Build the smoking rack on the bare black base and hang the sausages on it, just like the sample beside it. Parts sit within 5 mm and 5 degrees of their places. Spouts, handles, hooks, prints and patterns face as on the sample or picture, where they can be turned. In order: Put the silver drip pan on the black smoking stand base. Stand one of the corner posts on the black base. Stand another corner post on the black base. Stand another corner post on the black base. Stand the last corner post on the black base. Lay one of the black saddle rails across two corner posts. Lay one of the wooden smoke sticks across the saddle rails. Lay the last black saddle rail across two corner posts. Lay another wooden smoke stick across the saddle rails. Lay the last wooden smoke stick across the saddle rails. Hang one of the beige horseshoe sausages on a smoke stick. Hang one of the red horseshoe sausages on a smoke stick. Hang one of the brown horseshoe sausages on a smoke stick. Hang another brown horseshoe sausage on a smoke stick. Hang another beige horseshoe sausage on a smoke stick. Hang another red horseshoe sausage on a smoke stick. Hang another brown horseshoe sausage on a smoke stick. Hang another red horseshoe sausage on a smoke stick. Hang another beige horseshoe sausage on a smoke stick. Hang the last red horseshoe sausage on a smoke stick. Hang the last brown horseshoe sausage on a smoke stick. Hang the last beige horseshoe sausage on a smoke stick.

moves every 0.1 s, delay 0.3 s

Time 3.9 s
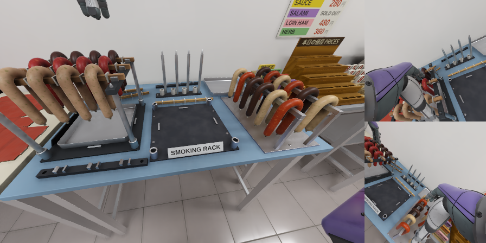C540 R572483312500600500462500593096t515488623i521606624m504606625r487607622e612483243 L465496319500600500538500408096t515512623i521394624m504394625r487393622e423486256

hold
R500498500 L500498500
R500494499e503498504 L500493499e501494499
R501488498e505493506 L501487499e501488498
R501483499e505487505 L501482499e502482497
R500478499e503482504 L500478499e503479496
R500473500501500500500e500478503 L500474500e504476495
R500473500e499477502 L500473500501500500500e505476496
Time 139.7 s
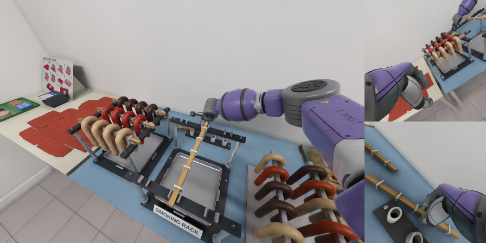C540 R530623381499599490511510599008t515535624i524558625m506558625r490540563e577538314 L368548287500600500461500408030t515476625i524431625m506431625r490460566e381524202

R498444498500498500500r500501497
R498442498499496500500e510474494
R497443497499495500500
R495443495500493500500t500509498r500501498
R493445491500490500500
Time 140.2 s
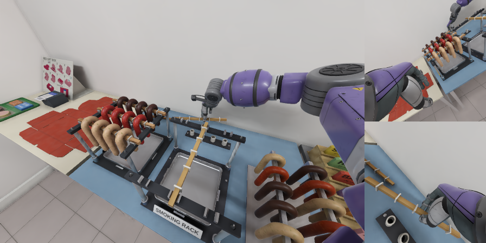C540 R530599380499599490509510599008t515535624i524558625m506558625r490541558e583529312 L368548287500600500461500408030t515476625i524431625m506431625r490460566e381524202

R491448488499487500500
R488453485499483500500e504482494
R486464483500482499500
R484471479500481500500r500501500
R483477475500481500500
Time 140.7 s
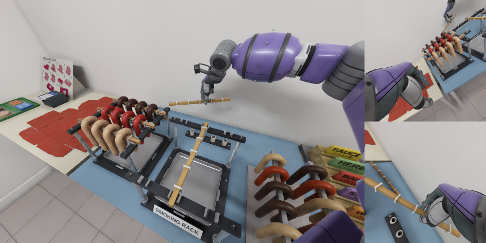C540 R527570375501599490491510599008t515535625i524558625m506558625r490542556e587518309 L368548287500600500461500408030t515476625i524431625m506431625r490460566e381524202

R480483470499481500500
R476487462499480500500
R475494457500481500500
R474501455500481500500e504498497
R474506455499480501500e501499499
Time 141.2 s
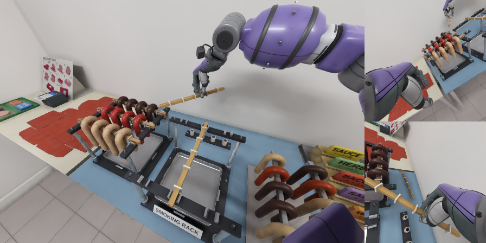C540 R518557363505599491460510591008t515535625i524558625m506558625r490543556e590513306 L368548287500600500461500408030t515476625i524431625m506431625r490460566e381524202

R476508458499481501500e498500501
R477509461499481500500e498500502
R478510462499481500500
R479512462499482500500
R479513463499482500500
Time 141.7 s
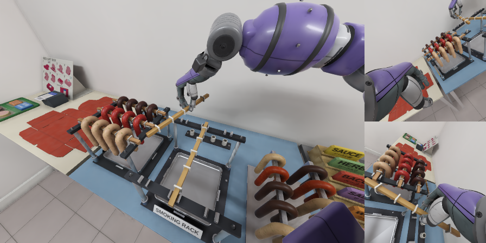C540 R505558340508599493430510571008t515535625i524558625m506558625r490543556e591512305 L368548287500600500461500408030t515476625i524431625m506431625r490460566e381524202

R482513469499484500500
R487513479500489501500
R494510489500494501500
hold
hold
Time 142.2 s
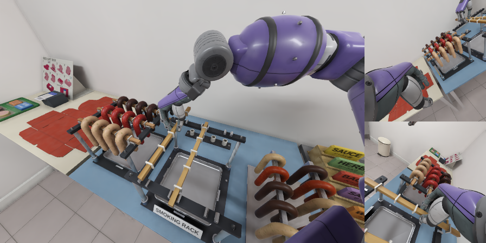C540 R494564319510599496410511542008t515535625i524558625m506558625r490543556e587513308 L368548287500600500461500408030t515476625i524431625m506431625r490460566e381524202

hold
R500500501499501501500
R500502501498501501500
R500502501498502502500
R500502501498502502500
R500502501498501502500
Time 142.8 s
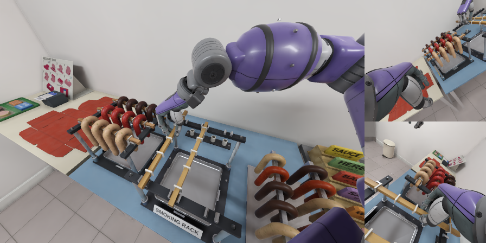C540 R493566318509599496408510539008t515535625i524558625m506558625r490543556e586514308 L368548287500600500461500408030t515476625i524431625m506431625r490460566e381524202

R500502501498501501500
R500502501499501501500
R500503500
R500505500
R500505500t502509497i499495498m500496499e498498500
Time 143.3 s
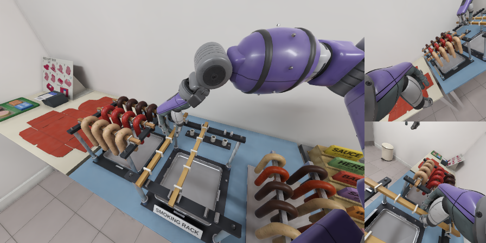C540 R493568318506599492409509541008t515535625i524558625m506558625r490543556e587516308 L368548287500600500461500408030t515476625i524431625m506431625r490460566e381524202

R500505500
R500504500
R500505500
R500505500
R500504500
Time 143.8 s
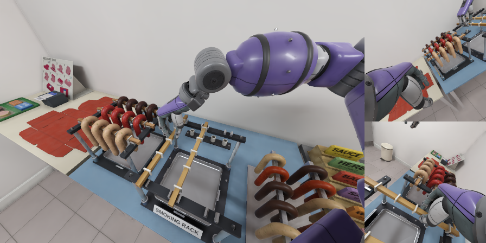C540 R493570318506599492409509541008t515535624i524558625m507558625r490543556e587516308 L368548287500600500461500408030t515476625i524431625m506431625r490460566e381524202

hold
hold
hold
Rt501504499i499497499m500498499
Rt499500500i500499500m500499500
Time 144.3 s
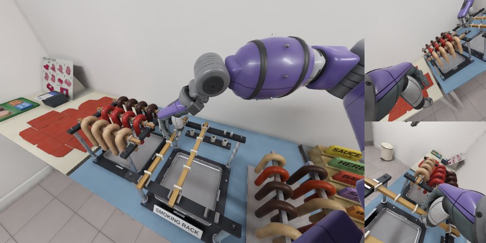C540 R493572318506599492409509541008t515535624i524558625m507558625r490543556e587517308 L368548287500600500461500408030t515476625i524431625m506431625r490460566e381524202

Rt500499500i500501500m500501500
Rt500499500i500502500m500502500
Rt500498500i500503500m500503500
Rt500498500i500503500m500503500
Rt500492500i500508500m500508500r500499504
Rt500494500r500498506
Rr500497507
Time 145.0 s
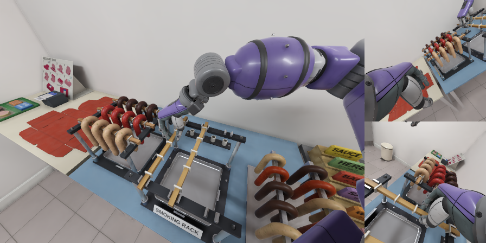C540 R493572318506599492409509541013t515533625i524560625m507560626r490543556e587517308 L368548287500600500461500408030t515476625i524431625m506431625r490460566e381524202

Ri500502500m499502500r500499505
Rr500500504
hold
R500493500
R500481500
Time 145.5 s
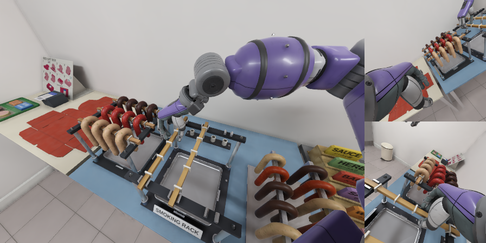C540 R493572318505599492409509541027t515526625i524568625m506568626r490540564e587517308 L368548287500600500461500408030t515476625i524431625m506431625r490460566e381524202

R503471506500504500500
R508466515500510499500
R511466523500515499500
R513468527500517499500e503486494
R513476527501517500500e503490495
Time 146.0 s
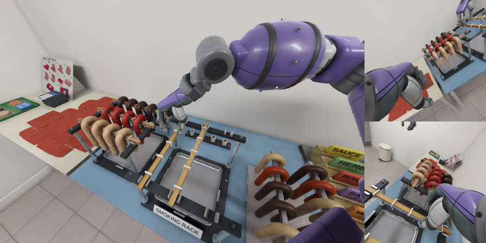C540 R494563320505599491411509545028t515526625i524568625m506568626r490541566e588515308 L368548287500600500461500408030t515476625i524431625m506431625r490460566e381524202

R512489524501514500500e502496497
R508499517500509499500e501498499
R504501508
R501500502
hold
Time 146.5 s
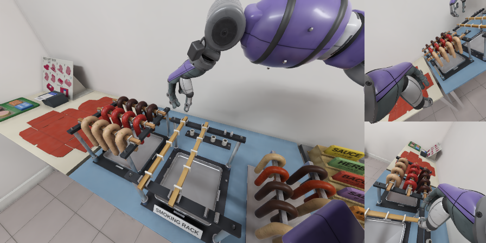C540 R500551333503599490427509568028t515526625i524568625m506569626r490541566e589510305 L368548287500600500461500408030t515476625i524431625m506431625r490460566e381524202

hold
B501501500
B506506500
B513512500
B520518499
B526523499
